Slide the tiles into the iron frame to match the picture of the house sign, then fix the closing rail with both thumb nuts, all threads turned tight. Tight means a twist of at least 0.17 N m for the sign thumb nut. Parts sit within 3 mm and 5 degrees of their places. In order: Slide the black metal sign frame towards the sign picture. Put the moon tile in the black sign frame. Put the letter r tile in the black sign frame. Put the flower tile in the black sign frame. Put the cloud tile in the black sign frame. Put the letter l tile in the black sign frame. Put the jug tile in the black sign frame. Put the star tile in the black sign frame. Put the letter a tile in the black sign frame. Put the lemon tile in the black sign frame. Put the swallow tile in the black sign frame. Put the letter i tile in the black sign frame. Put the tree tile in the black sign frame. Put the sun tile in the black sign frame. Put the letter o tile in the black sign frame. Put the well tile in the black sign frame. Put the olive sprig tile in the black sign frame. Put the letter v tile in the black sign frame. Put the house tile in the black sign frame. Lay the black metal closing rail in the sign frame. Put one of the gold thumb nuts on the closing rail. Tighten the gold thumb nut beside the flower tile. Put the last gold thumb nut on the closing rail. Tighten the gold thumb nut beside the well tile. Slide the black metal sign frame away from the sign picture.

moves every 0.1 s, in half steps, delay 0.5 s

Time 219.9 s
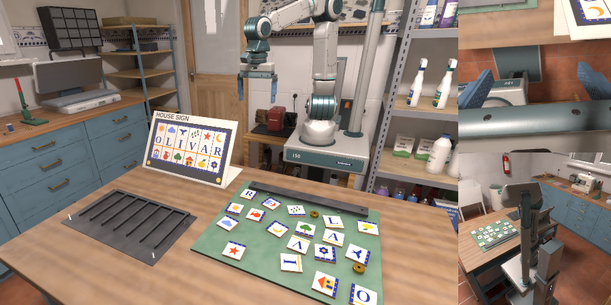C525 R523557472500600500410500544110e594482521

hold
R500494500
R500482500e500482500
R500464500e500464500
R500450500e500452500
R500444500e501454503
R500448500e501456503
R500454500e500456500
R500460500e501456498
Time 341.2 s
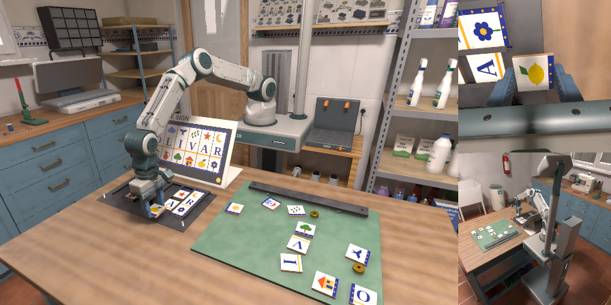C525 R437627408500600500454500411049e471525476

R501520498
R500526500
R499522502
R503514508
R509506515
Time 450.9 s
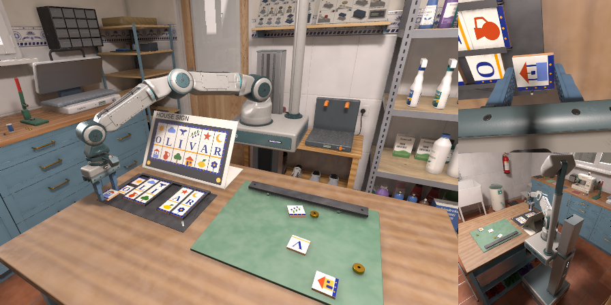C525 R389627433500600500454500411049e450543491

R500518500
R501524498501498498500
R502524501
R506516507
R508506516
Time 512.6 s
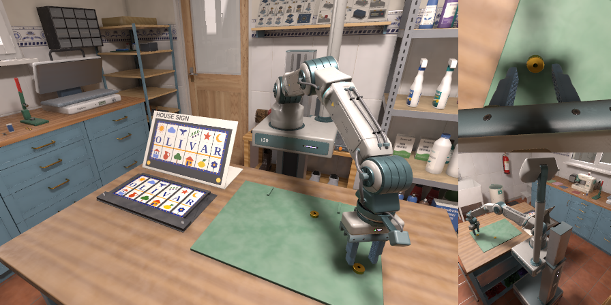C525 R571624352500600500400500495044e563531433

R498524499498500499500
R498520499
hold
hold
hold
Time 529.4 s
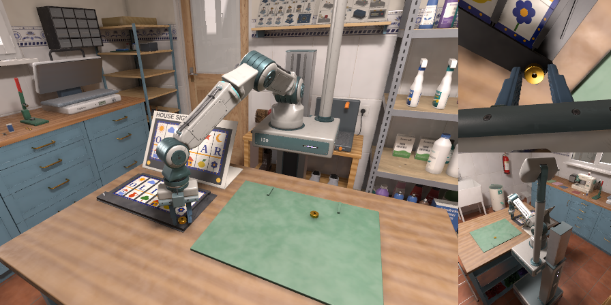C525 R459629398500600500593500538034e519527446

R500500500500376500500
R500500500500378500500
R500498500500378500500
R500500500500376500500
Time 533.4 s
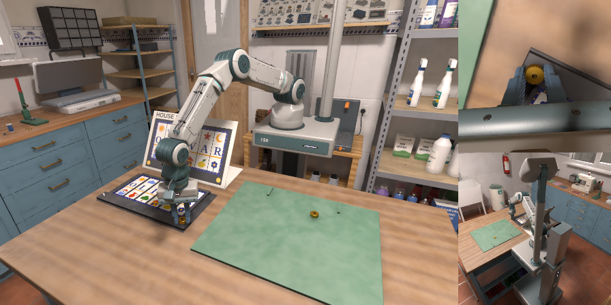C525 R459629399500600500403500525024e503524459

R499500497500624500500
R498500499500624500500
R498500499500624500500
R498500499500624500500
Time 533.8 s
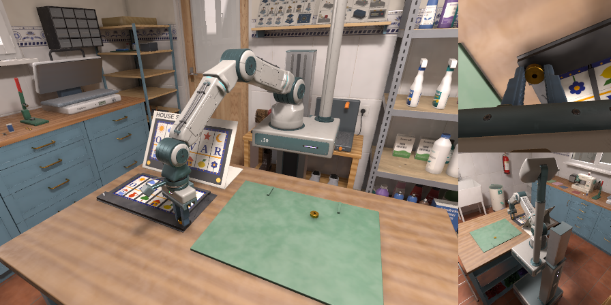C525 R459629399500600500456500590024e507524455

R500500500500624500500
R500500500500624500500
R500500500500624500500
R500500500500624500500
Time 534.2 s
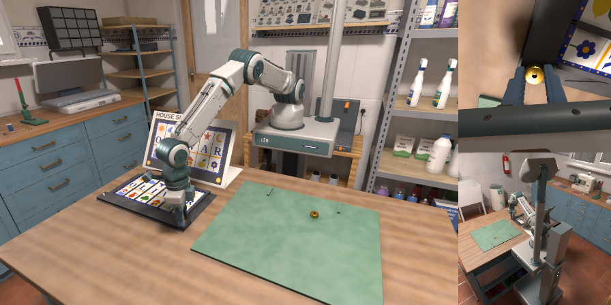C525 R459629398500600500529500596024e513525451

R500500500500618500500
R500500500500600500500
R500500500500574500500
R500500500500540500500
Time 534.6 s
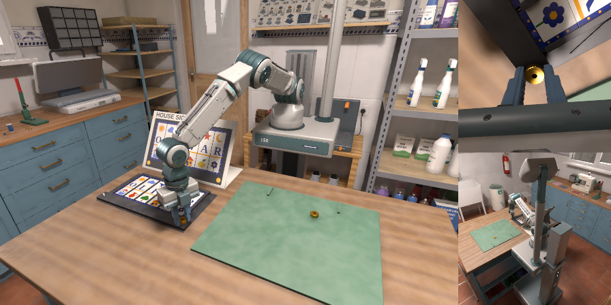C525 R459629398500600500595500530024e518526447

R500500500500516500500
hold
hold
R500500500500474500510
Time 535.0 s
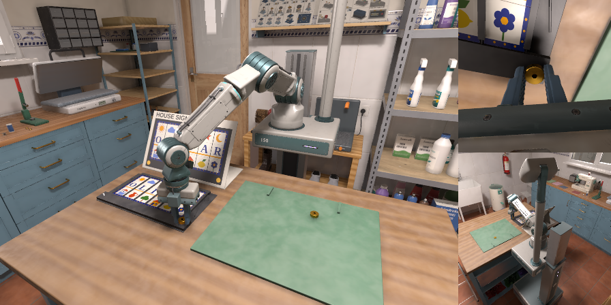C525 R459629398500600500595500468024e522528444

R500500500500448500500
R500500500500414500500
R500498500500392500500
R500498500500378500500
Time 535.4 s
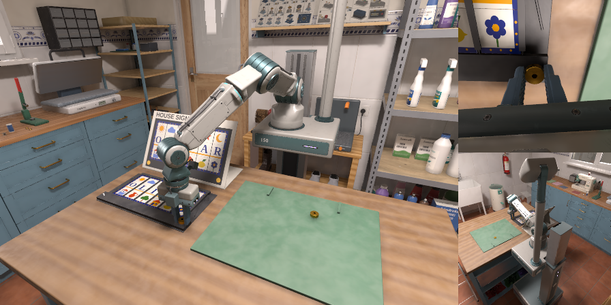C525 R459629398500600500594500466026e522529443

R499500502500376500500
R499500502500376500500
R500500500500378500500
R500500500500376500500
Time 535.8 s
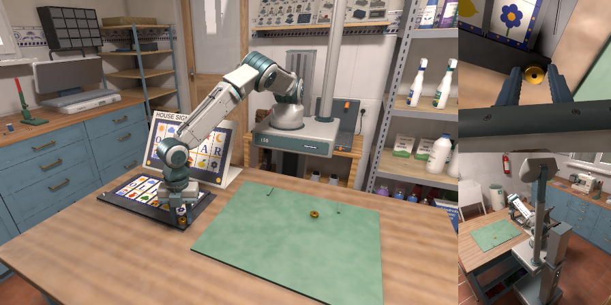C525 R459629398500600500599500517034e519527446

R500500500500376500500
R500500500499376502500
R500500500499376502500
R502500501500376500500
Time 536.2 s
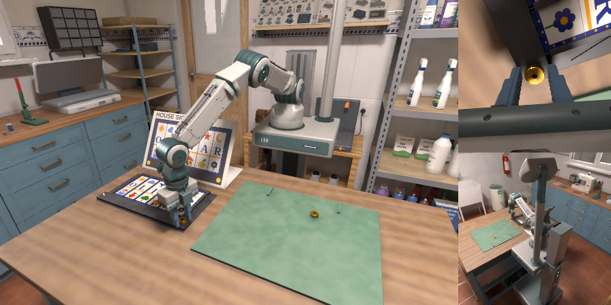C525 R459629398500600500552500586034e514525450

R500498500500378500500
R500498500500378500500
R500500500500376500500
R500500500500376500500
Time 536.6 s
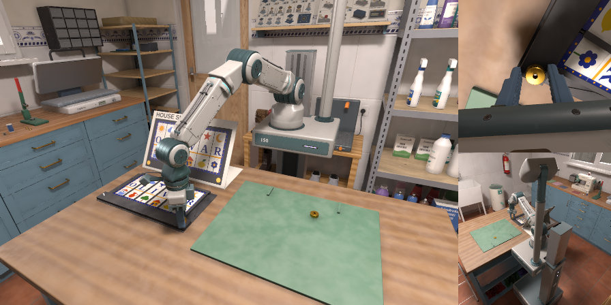C525 R459630398500600500468500595034e509524454

R499500502500376500500
R500500500499376502500
R500500500499376502500
R500502500500376500500
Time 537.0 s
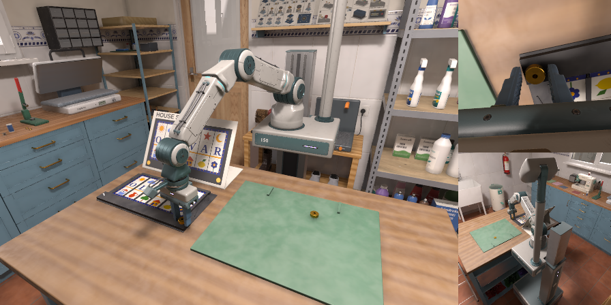C525 R459629398500600500404500528034e504524458

R499500502500376500500
R500500500500376500500
R502498501500376500500
R500500500500376500500
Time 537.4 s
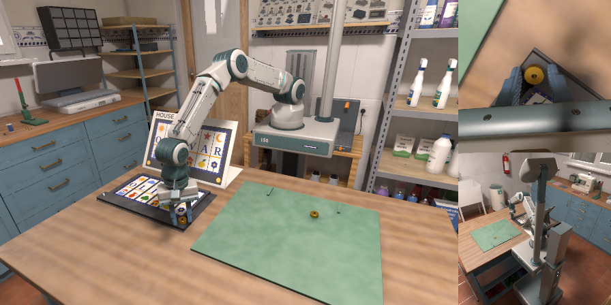C525 R459629398500600500416500445034e499525462

R500500500500382500500
R500500500497402501500
R500500500497426501500
R500500500500458500500
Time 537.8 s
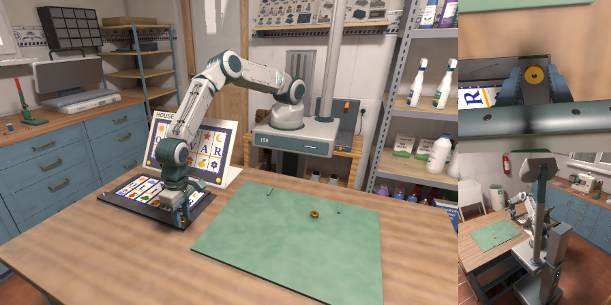C525 R459629398500600500488500401034e494528466

R500500500
hold
hold
hold
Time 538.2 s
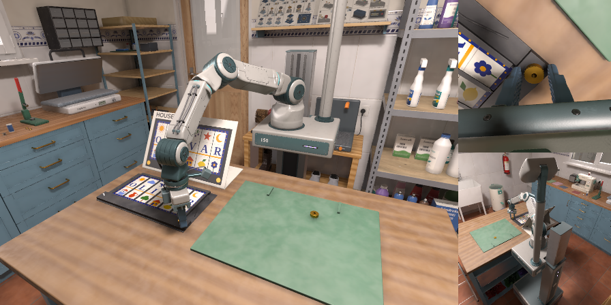C525 R459629398500600500549500413034e491530469

R500500500500524500466
R500500500500552500500
R500500500500584500500e508494492
R500500500500608500500
R500500500500622500500
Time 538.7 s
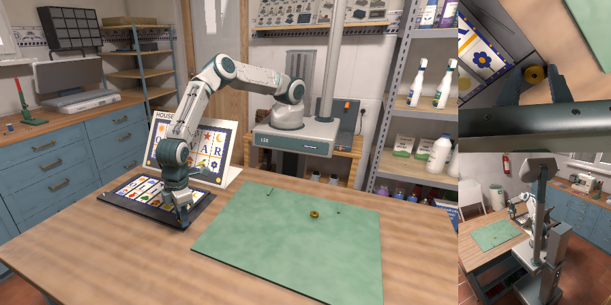C525 R459629398500600500551500414034e491530469

R500500500500624500500
R501500498500624500500
R501500498500624500500
R501500498501624498500
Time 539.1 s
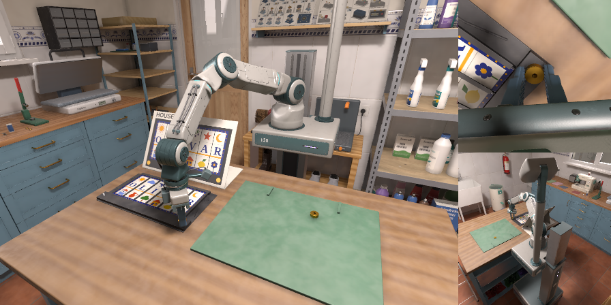C525 R459629398500600500501500400024e492529468

R501500498501624498500
R501500498500624500500
R501500498500624500500
R501500498500624500500
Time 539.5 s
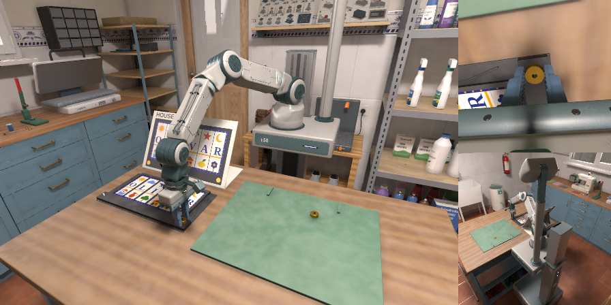C525 R459629398500600500432500426024e497526464

R498500499501624498500
R498500499501624498500
R498500499500624500500
R499500497500624500500
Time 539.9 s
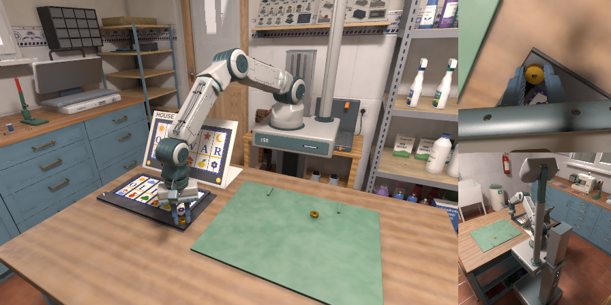C525 R459629399500600500400500503024e502524459

R499500497500624500500
R498500499500624500500
R498500499500624500500
R498500499500622500500
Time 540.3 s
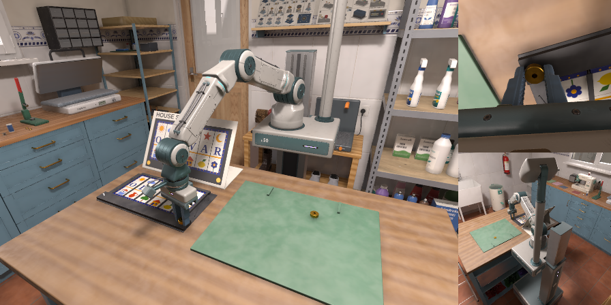C525 R459629399500600500438500578024e508524455

R500500500500622500500
R500500500502624501500
R500500500502624501500
R500502500500624500500
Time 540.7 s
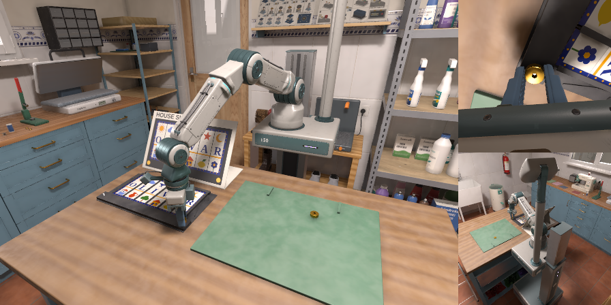C525 R459630398501600500529500596024e513525451

R500502500500620500500
R500502500500600500500
R500500500500574500500
R500500500500542500500
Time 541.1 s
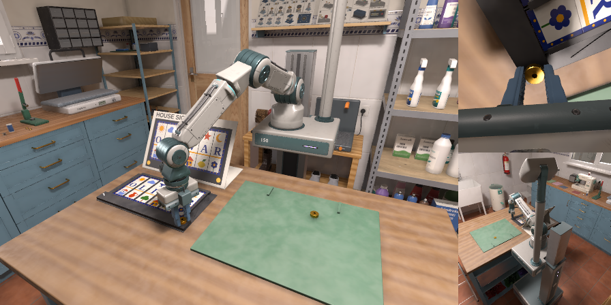C525 R459630398500600500587500550024e518527446

hold
hold
hold
R500500500500474500510
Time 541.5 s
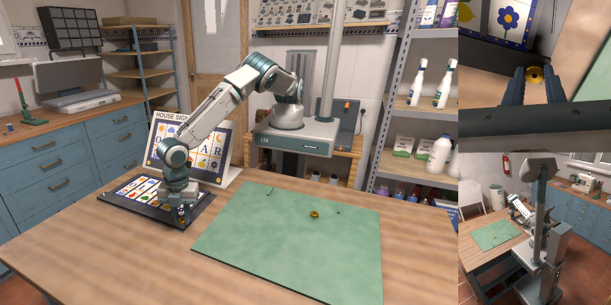C525 R459630398500600500597500477024e522529443

R500500500500446500509
R500500500500412500500
R500500500500390500500
R500500500500378500500
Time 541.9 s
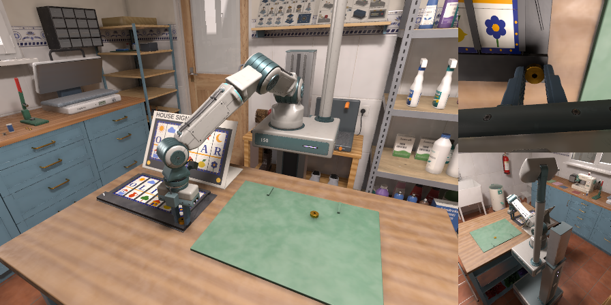C525 R459630398500600500594500465024e522529443

R500500500500374500500
R499500502500374500500
R500500500500374500500
R500500500500374500500
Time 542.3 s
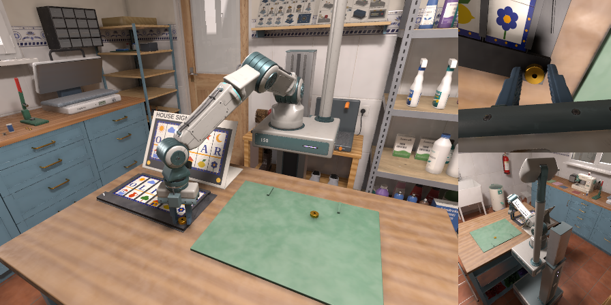C525 R459630398500600500600500508033e519527445

R500500500500374500500
R499498502500374500500
R500500500500374500500
R500500500500374500500
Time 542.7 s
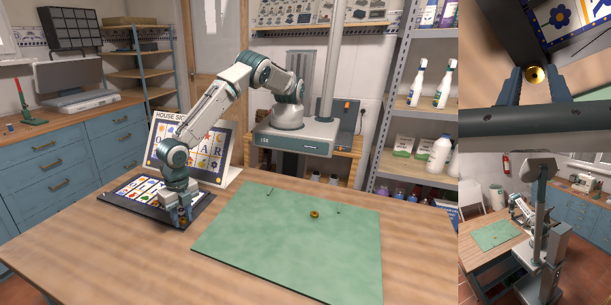C525 R459630398500600500549500587033e514525449

R500500500500374500500
R499498502500374500500
R502500501500374500500
R502500501500374500500
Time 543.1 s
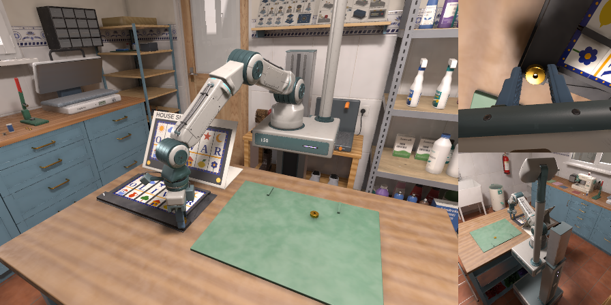C525 R459630398500600500464500593033e509524454

R500500500500374500500
R500500500500374500500
R500500500498374499500
R500500500498374499500
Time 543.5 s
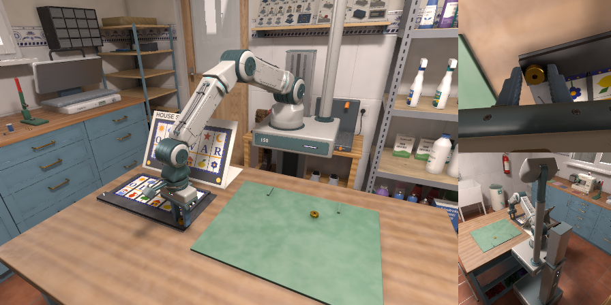C525 R459630398500600500405500532033e504525458

R499500502499378502500
R500500500499398502500e476510520
R503500499500424500500
R500500500500458500500
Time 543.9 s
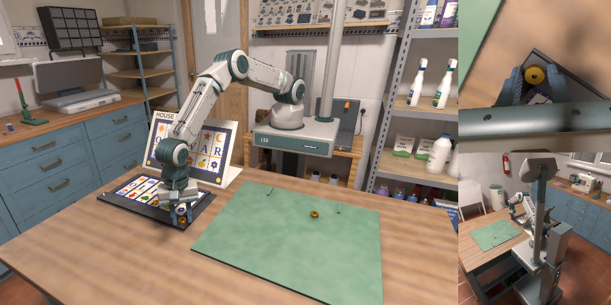C525 R459630398500600500415500448033e499526462

hold
R500500500
hold
hold
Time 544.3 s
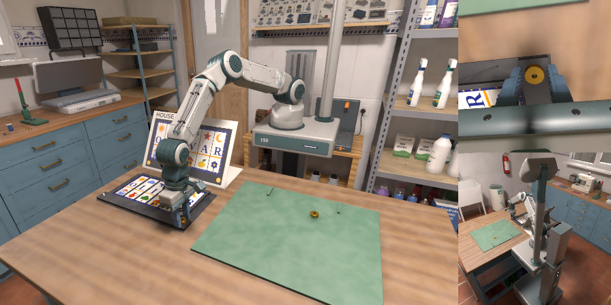C525 R459630398500600500470500405033e494528466

R500500500500524500467
R500498500500552500500
R500498500500584500500
R500498500500608500500
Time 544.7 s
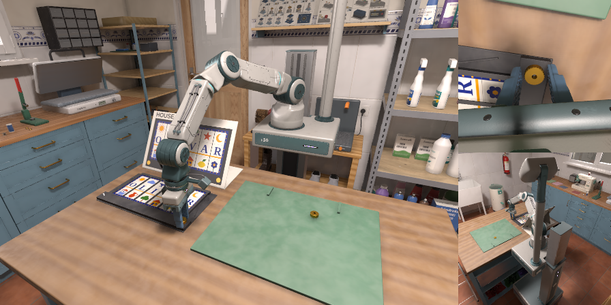C525 R459630398500600500477500403033e494528467

R500498500500622500500
R500498500500624500500
R500498500500624500500
R500498500500624500500
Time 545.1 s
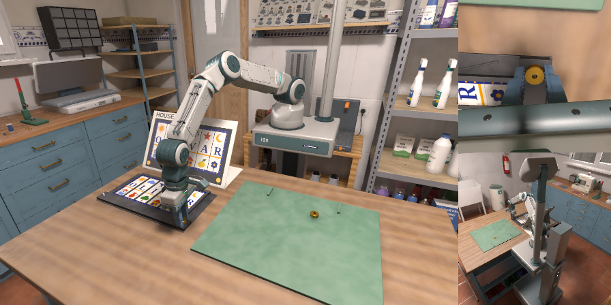C525 R459630398500600500455500411024e495527465

R500498500500624500500
R500498500501624498500
R500500500501624498500
R500500500500620500500
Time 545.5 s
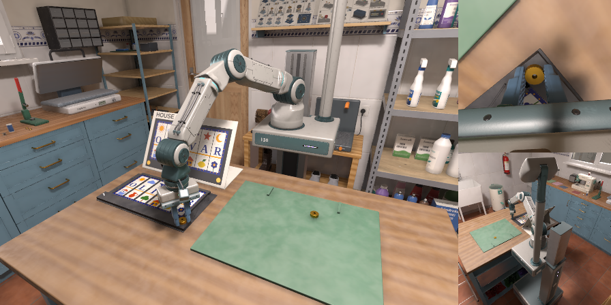C525 R459630398500600500401500483024e500525461

R500500500500608500500
R500498500500590500500
R500498500500570500500
R500498500500552500500
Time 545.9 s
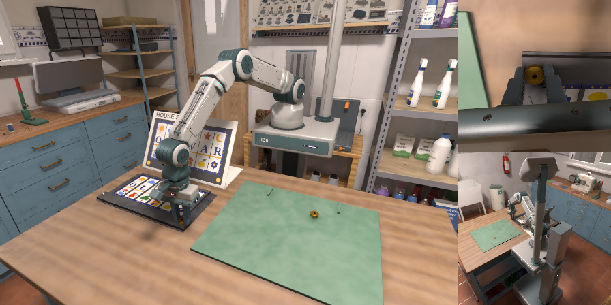C525 R459630398500600500417500555024e506524456

R500498500500544500500
R500498500500542500500
R500498500500542500500
R500498500500542500500
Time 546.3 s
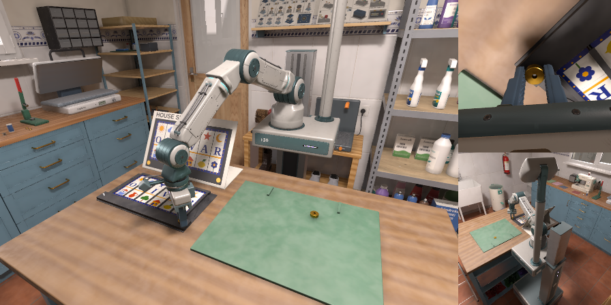C525 R459630398500600500473500596024e510524453

R500498500500542500500
R500498500500540500500
R500498500500530500500
R500498500500522500500
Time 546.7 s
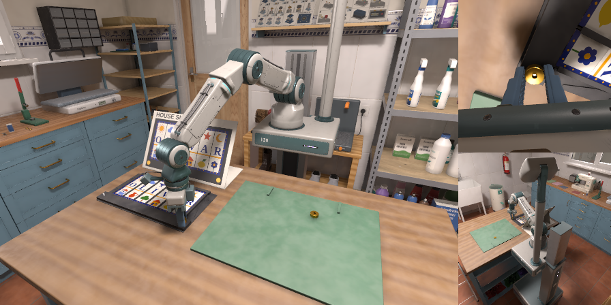C525 R459630398500600500508500600024e512525451

R500498500500516500500
R500500500500494500500
hold
hold
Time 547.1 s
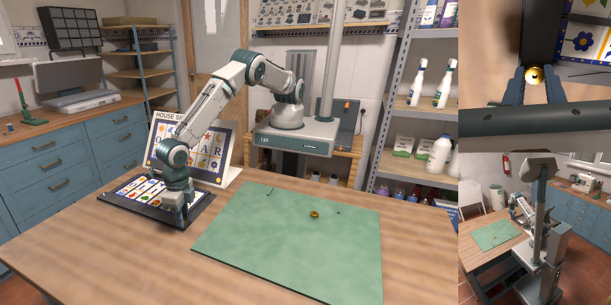C525 R459630398500600500531500595024e513525450

hold
hold
R500500500500506500500
R500500500500512500500
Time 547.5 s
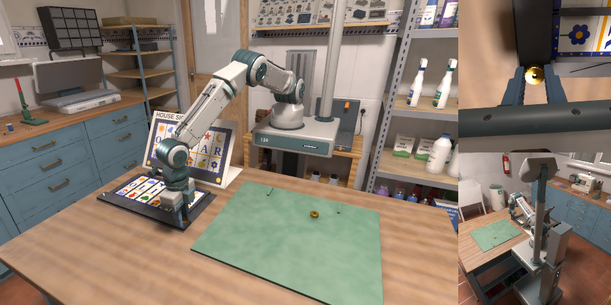C525 R459630398500600500535500594024e513525450

R500500500500520500500
R500500500500524500500
R500500500500522500500
R500500500500518500500
hold
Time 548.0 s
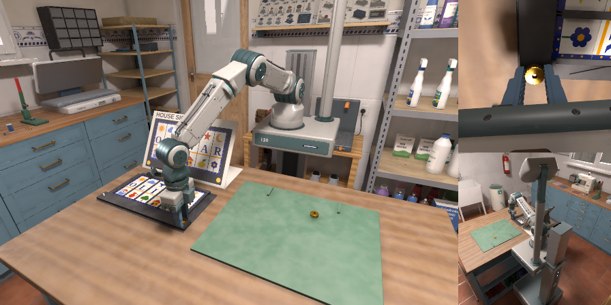C525 R459630398500600500537500593024e513525450

R500500500500506500500
hold
hold
R500500500500506500500
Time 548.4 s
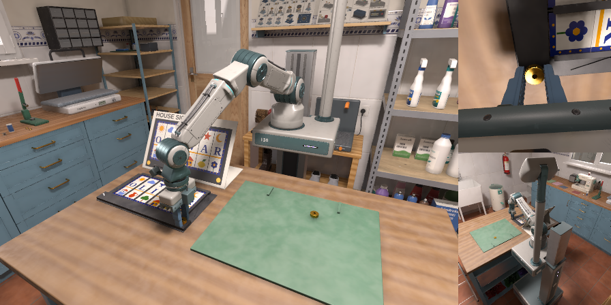C525 R459630398500600500549500587023e514525449

R500500500500510500500
R500500500500514500500
R500500500500514500500
R500500500500510500500
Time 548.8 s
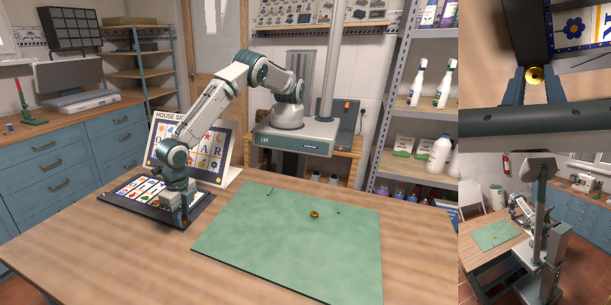C525 R459630398500600500552500585023e514526449

hold
hold
R500500500500506500500
R500500500500510500500
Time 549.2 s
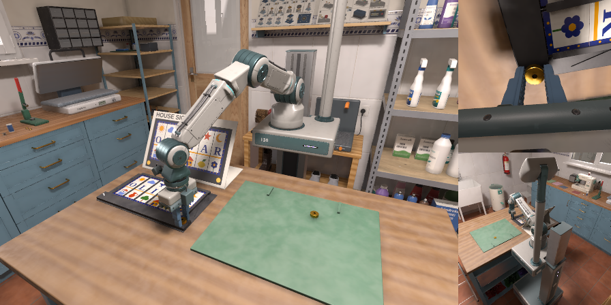C525 R459630398500600500558500581023e515526449

R500500500500512500500
R500500500500512500500
R500500500500510500500
hold
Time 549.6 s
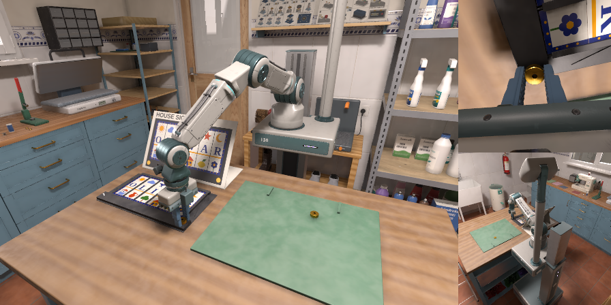C525 R459630398500600500559500580023e515526449

hold
R500500500500502500521
hold
hold
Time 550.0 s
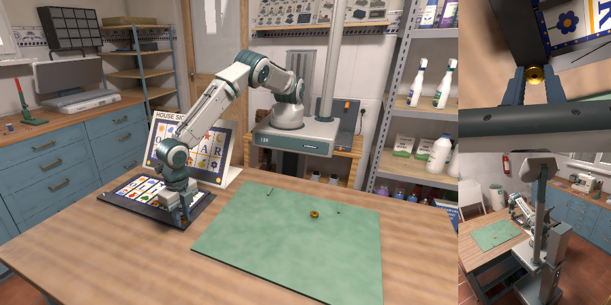C525 R459630398500600500565500576023e515526448

hold
hold
hold
hold
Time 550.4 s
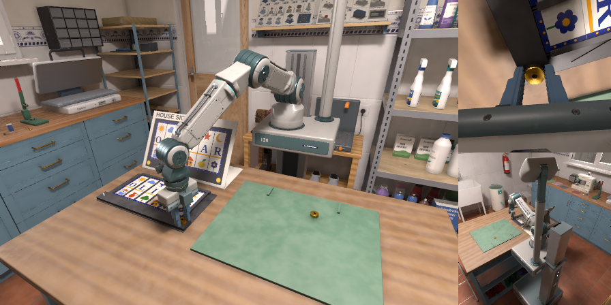C525 R459630398500600500566500575044e515526448

hold
R500496500
R500484500
R502468501
R507448503500498500500
R519434506500494500500
R545426512499484502500
R575428523500474500500
